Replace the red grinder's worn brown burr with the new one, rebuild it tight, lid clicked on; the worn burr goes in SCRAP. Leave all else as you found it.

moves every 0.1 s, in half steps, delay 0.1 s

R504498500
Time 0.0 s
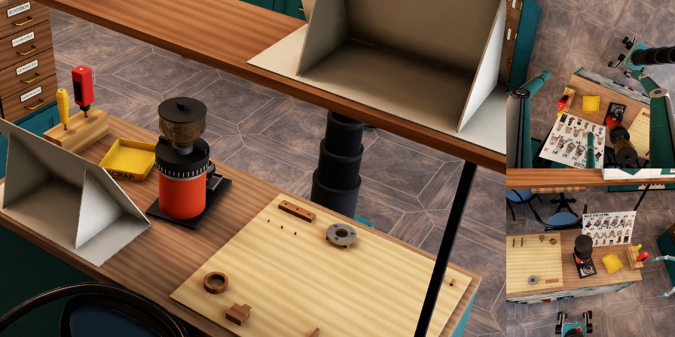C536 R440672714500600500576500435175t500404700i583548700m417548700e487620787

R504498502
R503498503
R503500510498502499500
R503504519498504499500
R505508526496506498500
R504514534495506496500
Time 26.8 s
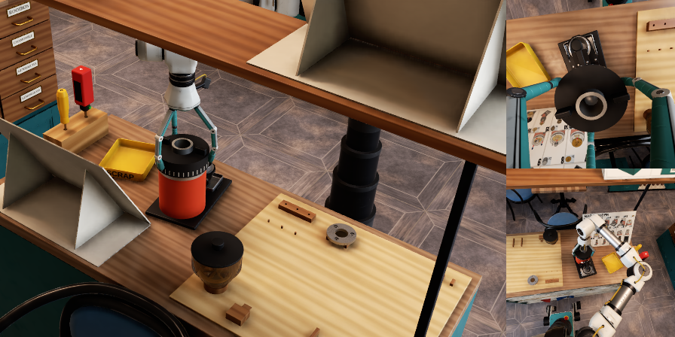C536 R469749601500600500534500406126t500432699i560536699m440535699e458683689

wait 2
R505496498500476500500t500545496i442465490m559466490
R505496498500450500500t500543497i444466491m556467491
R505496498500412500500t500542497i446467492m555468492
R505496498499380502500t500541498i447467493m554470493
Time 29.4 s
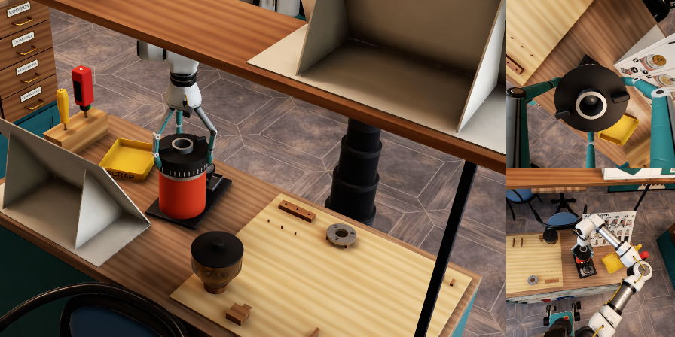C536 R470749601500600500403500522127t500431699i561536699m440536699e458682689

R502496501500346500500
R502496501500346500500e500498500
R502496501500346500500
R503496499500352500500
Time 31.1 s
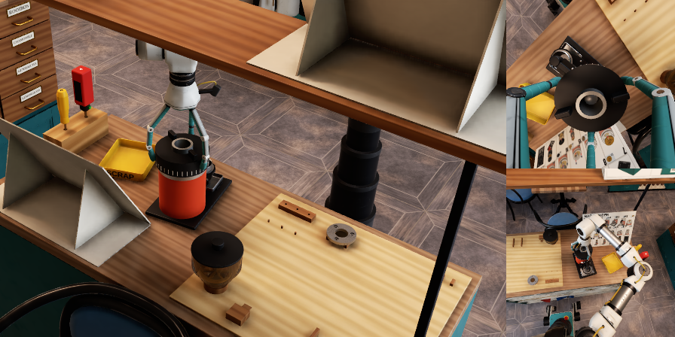C536 R469748601500600500476500403131t500429699i563536699m438537699e458682689

R504496500500550500500t500499500i501502500m498501500e500496500
R504498500500586500500t500497500i502502500m497502500
R504498502500614500500i501501500m498501500
R504498502500634500500m499500500
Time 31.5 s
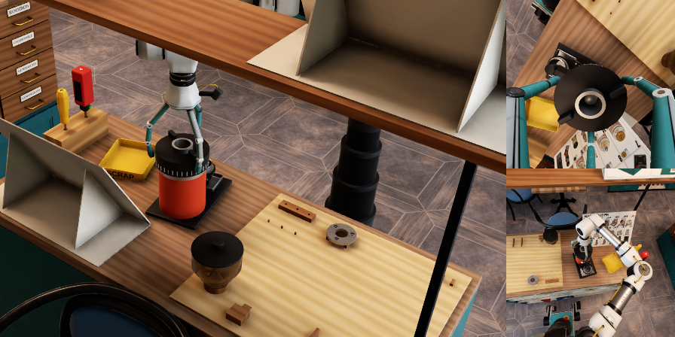C536 R470748601500600500442500418137t500426699i564538699m435538699e458682689

R504498502500644500500t500499500i500499500m500499500
R504498502500648500500e500502506
R504498502500648500500
R502496501500648500500
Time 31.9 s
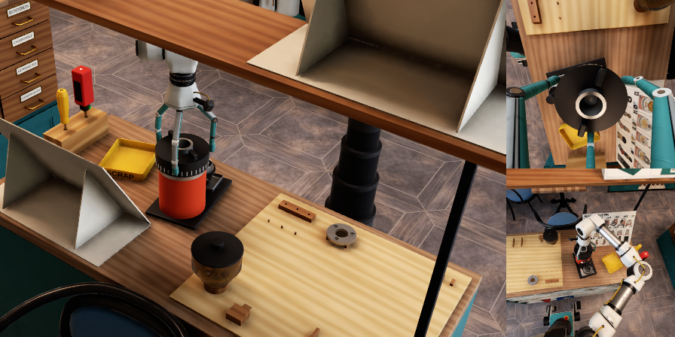C536 R470748601500600500402500482137t500425699i564538699m435537699e458682689

R502498501500648500500t500500501
R503498499499648502500
R504498502499648502500e499496502
R504498502500648500500t500501500
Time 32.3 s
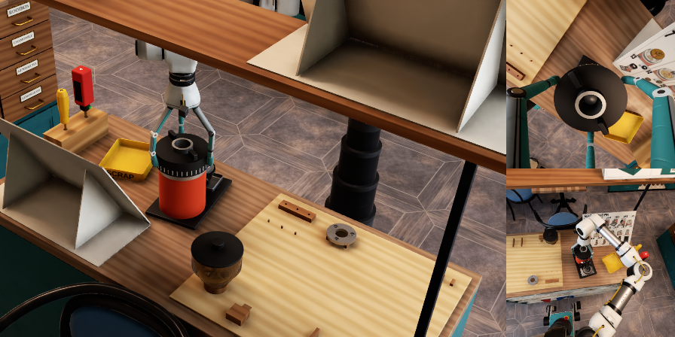C536 R470748601500600500413500549137t500425700i565538699m435537699e458682689

R504496502500648500500
R503496499500648500500
R504496500500648500500
R504498500500648500500
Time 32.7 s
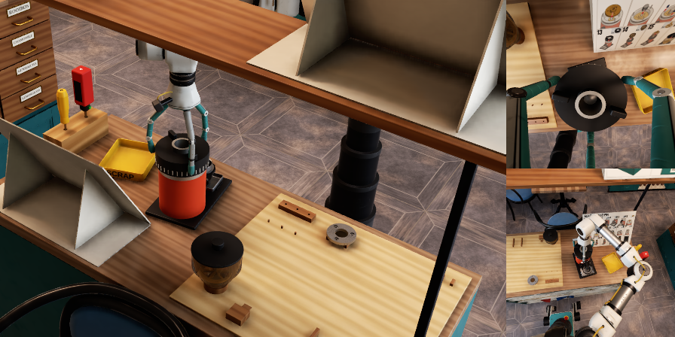C536 R470748601500600500484500599136t500426700i565538699m435537699e458682689

R504498502500648500500
R502498501500648500500
R502498501500648500500e500496500
R502498501500648500500
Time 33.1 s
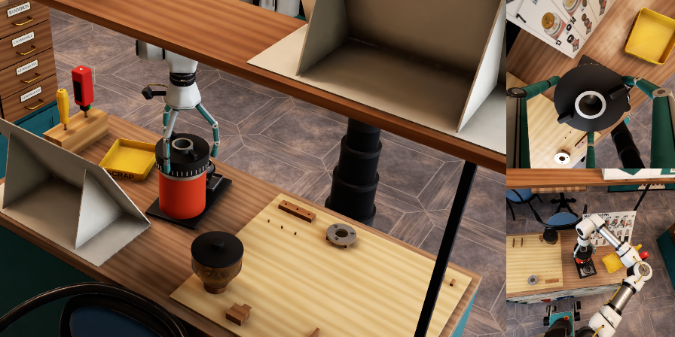C536 R470748601500600500559500581136t500426700i565538699m435537699e458683689

R504498502500648500500
R504496502500650500500
R504496500500642500500
R504496500500604500500
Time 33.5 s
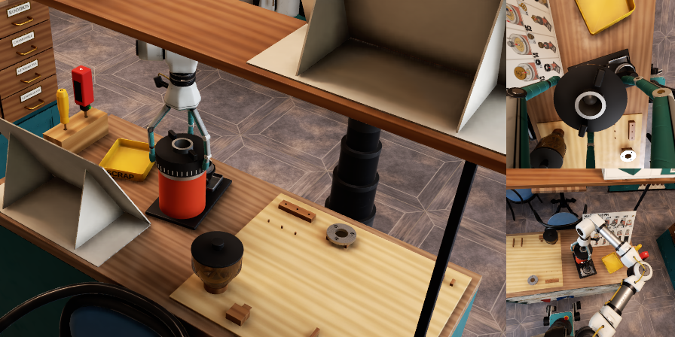C536 R470748601500600500599500514136t500426700i565538699m435537699e458683689

R504496500500560500500
hold
R502498501
hold
